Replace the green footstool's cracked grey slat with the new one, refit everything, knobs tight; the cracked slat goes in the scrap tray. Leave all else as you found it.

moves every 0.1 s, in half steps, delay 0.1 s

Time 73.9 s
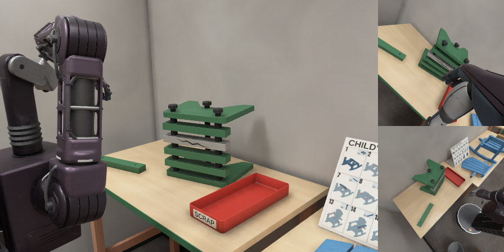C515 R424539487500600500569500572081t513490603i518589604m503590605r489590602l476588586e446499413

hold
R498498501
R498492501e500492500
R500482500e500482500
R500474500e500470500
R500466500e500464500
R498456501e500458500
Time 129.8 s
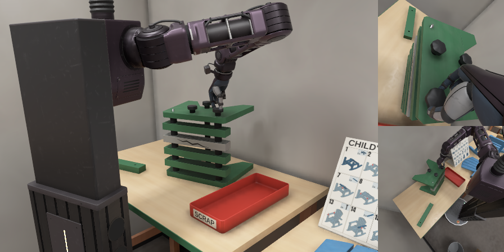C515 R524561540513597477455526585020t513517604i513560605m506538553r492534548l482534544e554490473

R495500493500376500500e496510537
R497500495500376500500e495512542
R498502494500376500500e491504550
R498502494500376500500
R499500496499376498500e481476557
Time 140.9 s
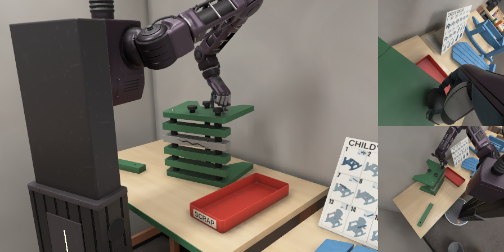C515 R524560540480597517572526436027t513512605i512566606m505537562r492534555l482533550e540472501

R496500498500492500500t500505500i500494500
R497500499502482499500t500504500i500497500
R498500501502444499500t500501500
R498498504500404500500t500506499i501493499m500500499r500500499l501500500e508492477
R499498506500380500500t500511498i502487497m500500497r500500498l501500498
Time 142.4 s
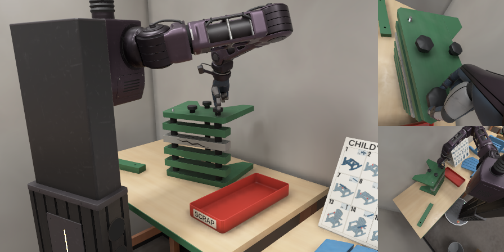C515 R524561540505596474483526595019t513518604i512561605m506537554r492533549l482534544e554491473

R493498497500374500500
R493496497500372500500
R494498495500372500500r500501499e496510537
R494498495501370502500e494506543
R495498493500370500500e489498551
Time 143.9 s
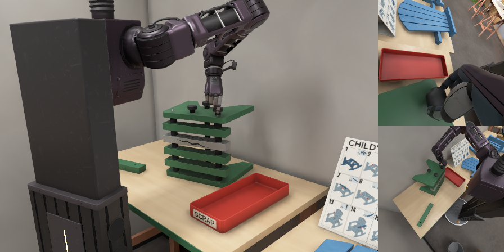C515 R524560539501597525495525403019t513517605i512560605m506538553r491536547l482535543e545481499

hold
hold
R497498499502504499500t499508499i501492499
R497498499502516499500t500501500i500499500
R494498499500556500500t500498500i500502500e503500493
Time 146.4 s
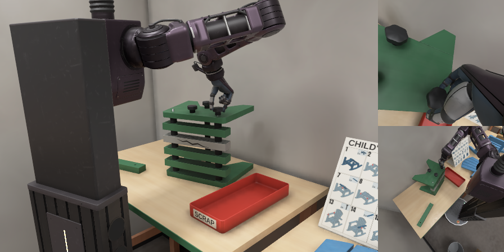C515 R524560540476596489587527541027t513512605i512567605m506537562r492534555l482533550e552487483

R498498494499628498500e456442570
R498500494499628498500e458456558
R498498494499622498500e466470546
R496498498502584499500
R497498499502536499500
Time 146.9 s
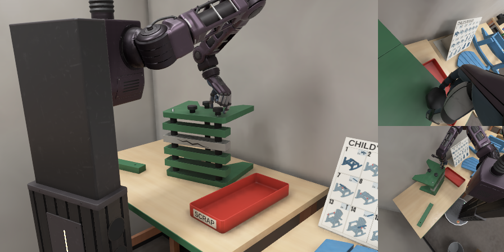C515 R524560539479597515577526441027t513512605i512567605m506537562r492534555l482533550e542473499

hold
hold
hold
hold
R496500501500498500500t500505500i500495500
R494500499500496500500
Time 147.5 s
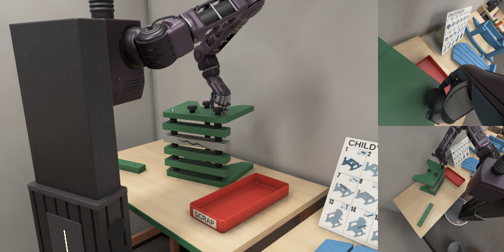C515 R524560540481597517572526436027t513512605i512567605m506537562r492534555l482533550e541473500

R496498501500492500500t500505500i500495500
R496498501500484500500t500505500i500494500
R498498501500446500500t500502499i501497499
R499498503500404500500t500507498i501492498m500500499r500500499l500500499e505494479
R499498506500380500500t500512497i502487497m500500497r500500497l500500498
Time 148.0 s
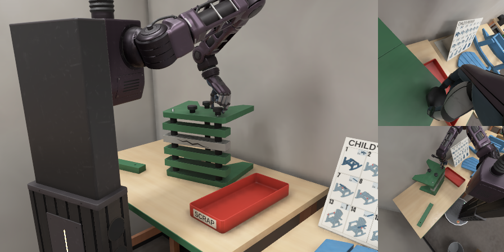C515 R524560540477597511587526457020t513517605i512562605m506537562r492534555l482533550e541473499

R496498505500374500500t500513497i502486497e526512450
R495498506500374500500i502486497m500500497l500500498e544542433
R495498506500374500500m500500497r500500498l501500498e549562423
R495498506500376500500r500500498e547574416
R493498505500376500500m500500497r500500498l500500498e536574422
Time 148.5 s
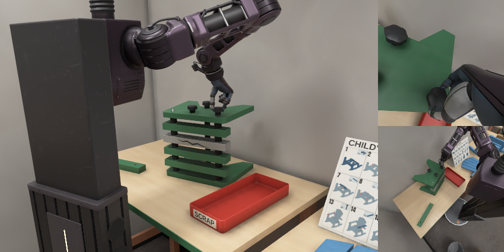C515 R524560540479596484578526557018t512518604i512561605m506537557r492534552l482533547e549479486

R492498503500374500500
R491498501500374500500m500500498r500500498l500500498
R491498501501376502500
R491498501501378502500t501513497m500501498r500501498l500501498
R492498498500378500500e503518501
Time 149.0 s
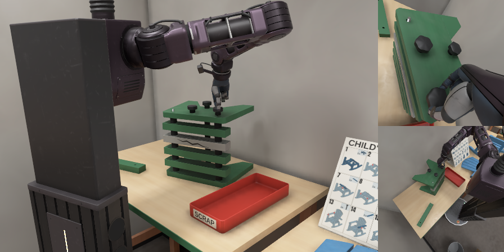C515 R524560540504597474485526595019t512518604i512561605m506537554r492533549l482533544e554489473

R492498498499376498500
R493498497500372500500
R492498496500372500500r500501499l500501499
R494498495500372500500e493508546
R494498495500372500500e491498547
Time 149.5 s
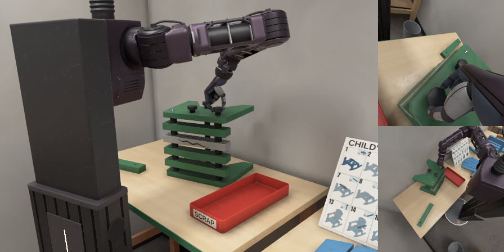C515 R523560540524597492409526532019t513517604i512560605m506538553r492535548l482535543e554494477

R495498493500372500500e486484554
R497498495499372498500e479464558
R498498494499372498500e472448561
R499498496501372497500e468446556
R502498496501372497500e467448550
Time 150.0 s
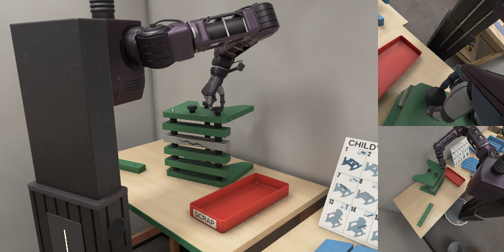C515 R523560540517597519430525433019t515517604i513560605m506538553r492535547l482535542e550488491

R503498498501374497500t497514497i502488498r499501500e466450543
R503496498499374496500e473460531
R504496499499378496500
R502498499499416498500e493490505
R499498498499464498500
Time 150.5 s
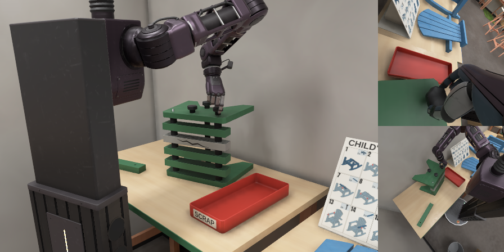C515 R524560540492597525525526407019t514519604i513562606m506538553r491536547l482535542e543478500

hold
R497498499501498497500
hold
R497498499502502499500t499507499i500492499
R497498499502506499500t500501500i500499500
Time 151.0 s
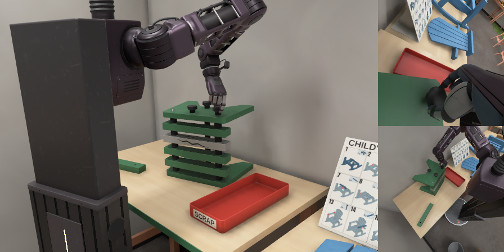C515 R524560540491597524532525409019t513518604i513562606m506538553r491536547l482535542e543478500

R497498499502528499500t500498500i500502500
R494498499500572500500t500496500i500504500e505506494
R492500498500608500500t500496500i500504500
R493500500500622500500e510506483
R494500502500626500500m500500501r500500501l500500501
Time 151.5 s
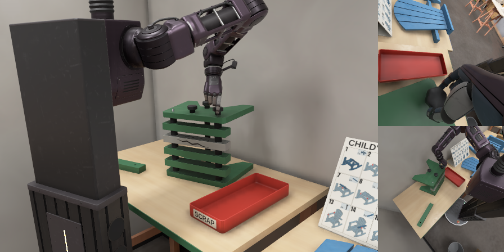C515 R523560540506597525479526406026t513514604i513566606m506538553r491536547l481535542e544479499

R494498502500626500500t501499500
R492498503500626500500t500499500m500499504r500498502l500500502e531532450
R495498503500624500500m500499506r500498503l501498504e535546439
R498500504500626500500m500499506r500499502l500499503e534546433
R498500504500624500500m500500505r500500502l501498504e524532437
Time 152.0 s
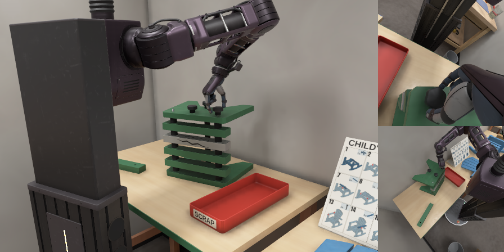C515 R523560540525597506406526476027t513512604i513567606m506537558r491534550l482534546e550485490

R496498505500626500500r500500502e518522441
R498498504500626500500
R499498503501624502500r500500502l500500502e509512450
R501498502504624502500
R501500502507622503500r500500502e510534452
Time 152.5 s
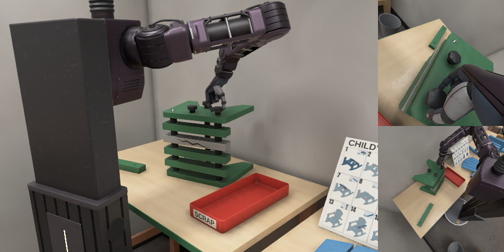C515 R523560540517597481435525572027t513512604i513567606m506537562r491534553l482533549e554489476

R500498500509622503500
R502500499508624502500r500500502
R503498501509626499500
R501500502510626498500m500500501e498502533
R498500501509626496500e492476562
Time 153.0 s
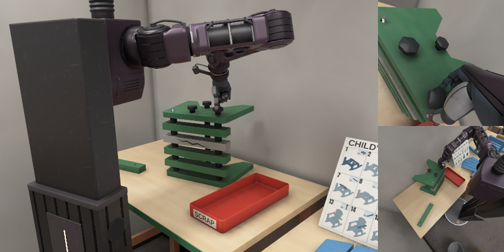C515 R524560540494598482532519593027t513512604i513567606m506537562r491534556l482533550e555495470

R497500499508628494500e476440595
R499498498504626492500e453412618
R499498498502628489500e432400627
R501498497499628488500e411402625
R498498497498614490500e409420604
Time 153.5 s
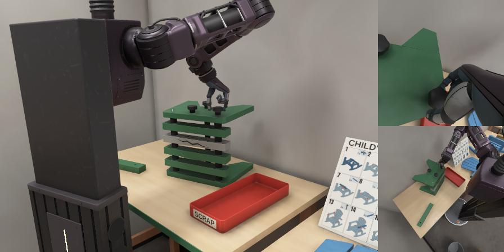C515 R523560540489599499598511514027t513512604i513567606m506537563r491534556l482533550e547480494

R499496498498570494500e441452558
hold
R501498497
hold
hold
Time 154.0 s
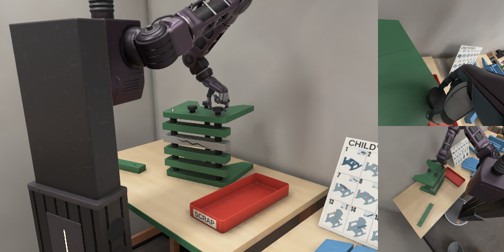C515 R524560540493600502596508472027t513512604i513567606m506537563r491534556l482533550e535469507

hold
hold
R497498502
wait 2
R499500498t500502500i500497500
R499500498502496499500t500505500i500495500e491488501
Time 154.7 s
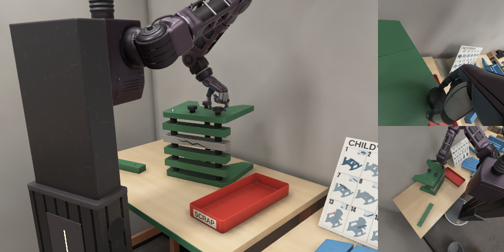C515 R524560540493600502596507472027t513512604i513567606m506537563r491534556l482533550e534469507

R499500498502492499500i500495500e491490501
R497498499499486498500t500505500i500494500
R497500499499458498500t500504500i500495500
R497500499500426500500t500504500i500499499
R496498501501406502500i500494498
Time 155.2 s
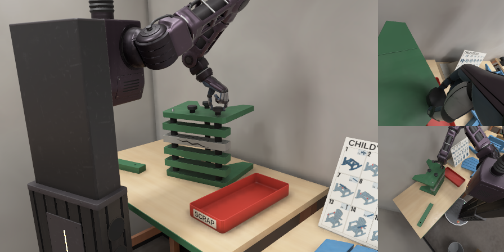C515 R524560540494600501599507486019t513517605i513561606m506537563r491534556l482533550e534468507

R496498501500402500500t500508498i501489497m500500498r500500498l501500498e553522429
R496498501500402500500t500513497i502484497m500500497e572552407
R496498501500404500500r500500497e573570391
R496498501500404500500t499512497m500500497l501500498e561574387
R496498501500404500500r500500498e546574388
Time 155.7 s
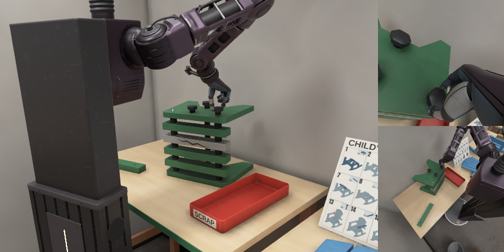C515 R524560540494600495577508564018t514518605i513560605m506537560r491534554l482533548e547475488

R496498501502404499500m500500497r500500498l500500498e531568398
R497498499502404499500e518558414
R496500498500402500500t500513497m500500497r500500498l500500498e510546434
R497500499498402501500
R497500499500406500500m500500498r500500498l500501498e501508484
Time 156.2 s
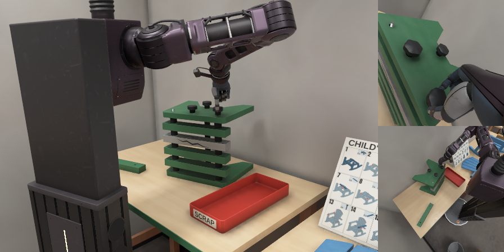C515 R523560540500600493503507600018t513518604i513560606m506537556r492534551l482533546e555491465

R497498502500408500500e503520498
R497498499500408500500m500501498r500501498
R497498499498406501500
R496498501498414501500
R496498501498424501500
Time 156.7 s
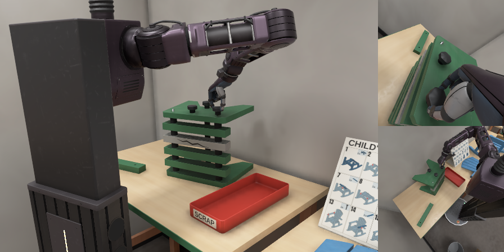C515 R524560540506600495430507571018t514518604i513560606m506538553r492534548l482534544e555495466

R496500501498432501500
R496500501500434500500r500501499l500501499
R496500501500434500500e495500545
R497500499500436500500
R497500499499436498500
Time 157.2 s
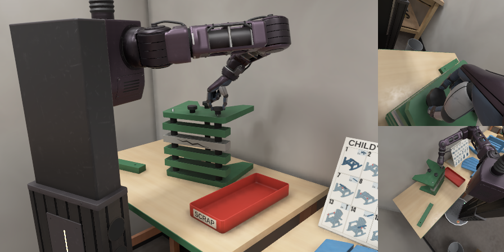C515 R523560540507600499402507518018t513518604i513559606m506538553r492535547l482535543e555497477

R497500499499434498500e488484552
R497500499499434498500e483466556
R496500501499436498500e480462555
R497500499499436498500e479470551
R497500499500438500500e477466550
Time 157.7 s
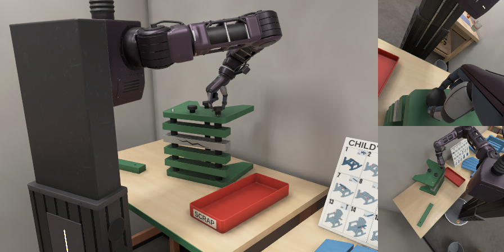C515 R523560540506600503408507462018t513518604i513559606m506538553r492535547l482535543e551493489

R498500501500456500500
R498498501499480498500
hold
hold
R497500499501498497500e497490502
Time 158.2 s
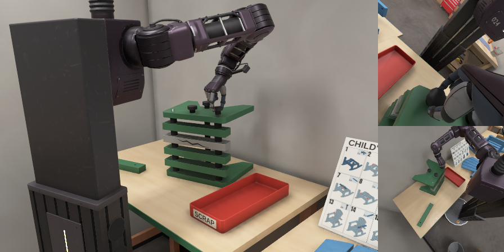C515 R524560540505600504424506436018t513518604i513559606m506538553r492535547l482535543e548489496

R497498502502482499500e487476516
R497496502500464500500e473462535
R497494502500452500500e467456540
R497492502500450500500e466458538
R497492502500452500500e467462533
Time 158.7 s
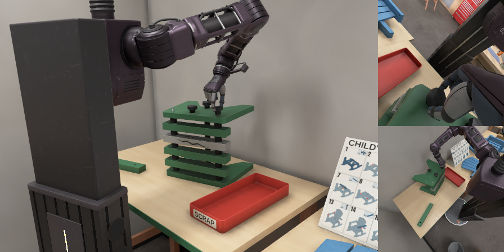C515 R524559540504600505438507422018t513518604i513560606m506538553r492535547l482535543e543482502

R498494501499454498500e469468529
R500496500501466497500
hold
hold
hold
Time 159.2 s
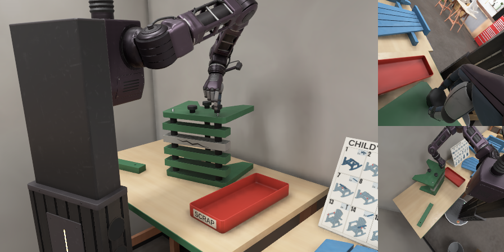C515 R523558540502600507466507406018t512518604i513559606m506538553r492535547l482535543e538476507

hold
hold
R496500498
R498500497
hold
hold
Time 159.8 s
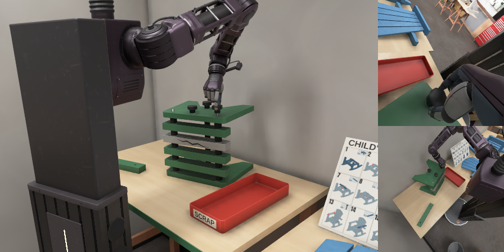C515 R524558540502600507466507406018t512518604i513559606m506538553r492535547l482535543e538476507

hold
R495476503500534500500t502514497r500501500e504488488
R494456509501570502500e518490466
R495448513501594502500e534504444
R496454512501606502500e546522429
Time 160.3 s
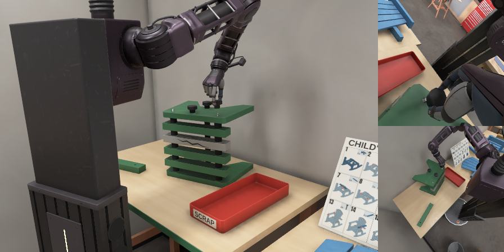C515 R523553541504600506439507421018t513518604i513559606m506538553r492536547l482535543e539474504

R495460513501612502500e549532420
R493468515501614502500e545538418
R493476515500612500500e538540418
R495482513500614500500e531536415
R495490513501612502500e519518426
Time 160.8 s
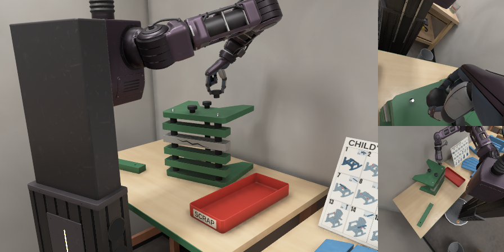C515 R523545545507600501400507506018t513518604i513559606m506538553r492536547l482535543e550482485

R496496515503612501500e512508436
R493500515503606501500
R493504515503602501500
R494510512501596502500e492472488
R494516512500588500500e499496498
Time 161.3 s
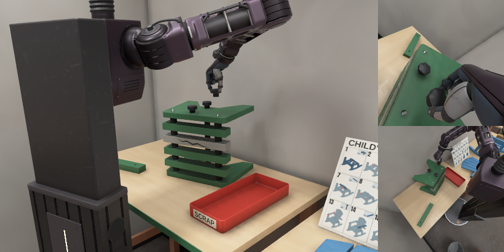C515 R522545548506600496446506584018t513518604i513559606m506538553r492536547l482535543e553482471

R495522511500586500500e507528507
R497530514502594499500e509552528
R500538517502604499500e505548550
R498546518503608498500e495534577
R497550517503604498500e483518592
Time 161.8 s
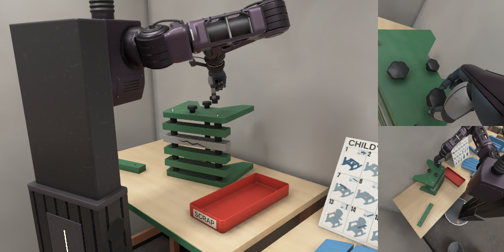C515 R522552551501600493524507597018t513518604i513559606m506538553r492536547l482535543e553488476

R496544512502576499500e482506576
R497534507501544497500e485502552
R497518499e491500526
R499506498
R499500498500500500500
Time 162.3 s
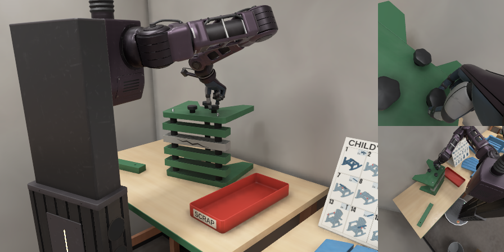C515 R521561553500600494565505576018t513518604i513559606m506538553r492536547l482535543e550490492

hold
hold
Rt501508499i500493499
Rt500501500i500499500
Rt500498500i500502500
Rt500496500i501504500
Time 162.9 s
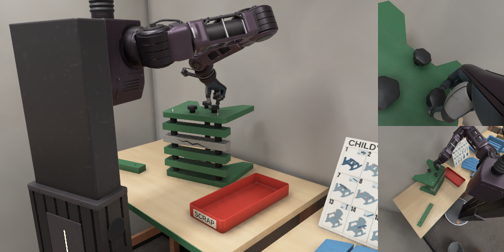C515 R521561553499600494565505576019t513517604i513560606m506538553r492536547l482535543e550490492

Rt500491500i500510500m500499502r500500501l500500501
Rt500490500i500511500m500499505l500499503
Rt500494500i499507499r500498505l500499502
Rm500500505r500499503l501499504
Rm499500505r500498504l500500503
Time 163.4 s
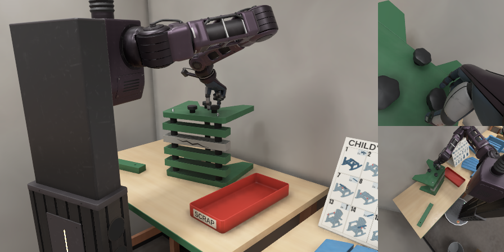C515 R521561553499600494565505576034t512507605i513572606m506537557r492535549l481534545e550490492

Rr500498503
R497498499r500499503l500500501
Rm500500501r500500503l501499502
R497494499
R497488499
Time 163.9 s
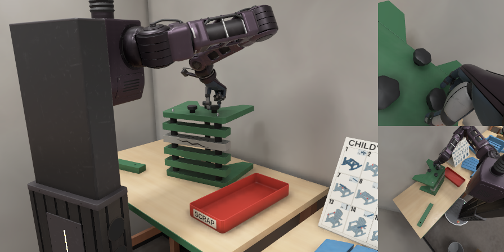C515 R521561553499600494565505576035t512507604i512572605m505537562r492533555l482533549e550490492

R497480499
R497474499e493470497
R496470505499510503500e485462510
R494466516499532506500e476452529
R491472528500556510500e460444552
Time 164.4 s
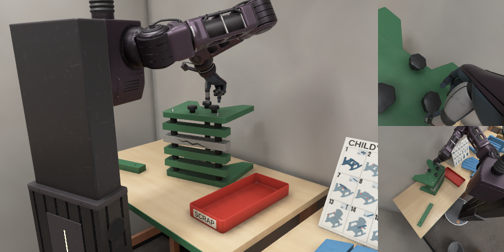C515 R521555554498600494569506572035t512507604i512572605m505537562r492533556l482533550e549485492

R489484540499578513500e439438577
R489494547499592513500e426442586
R488498550500598514500e422456584
R489500547500598514500e431480572
R488498545500598514500e438496562
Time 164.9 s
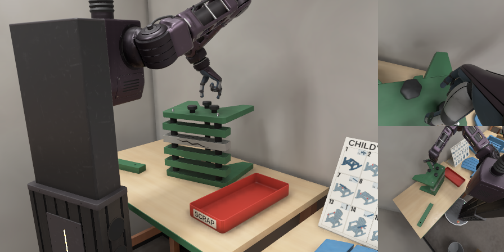C515 R518552565483599501598517508035t512507604i512572605m505537562r492533556l482533550e533471510

R487504541500588514500e454514554
R487516534501572512500e471528542
R490520521500550507500
R494512509
R498502501501506502500
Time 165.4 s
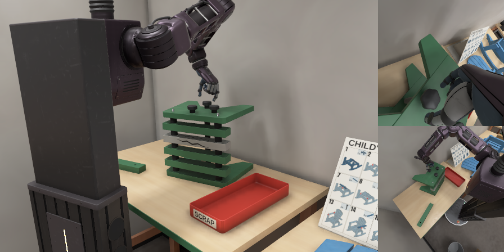C515 R516555574478597513582525449035t512507604i512572605m505537562r492533556l482533550e523475522

hold
hold
R497512499t500505500i500494500
R496524501t500512500i500487500
R496528501i500487500
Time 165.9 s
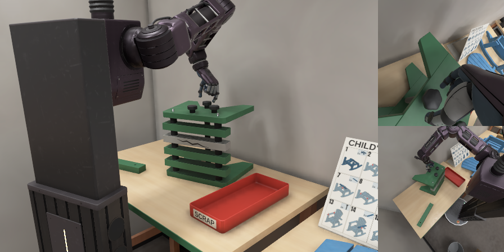C515 R516557574478596514582526449031t512509605i512569605m505537562r492533556l482533550e523476523

R497522499t500501500i500499500
R496512498500498500500t501503499i501496499m500500499r500501499
R496504498500496500500t501508498i502491498m500500497r500500497l500500498
R497500499500494500500t501513497i502486497
R497498499500484500500m500500497
